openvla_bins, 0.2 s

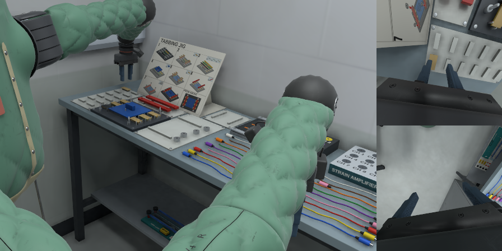R 185 153 757, -6 92 39, 19 -38 91, 110. L -304 -233 2030, -6 92 38, -69 24 -69, 36. Base. Camera 1500, 5 -92 -39

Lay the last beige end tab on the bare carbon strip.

128 128 128 128 128 128 255 125 133 149 128 128 128 84 128 128 128
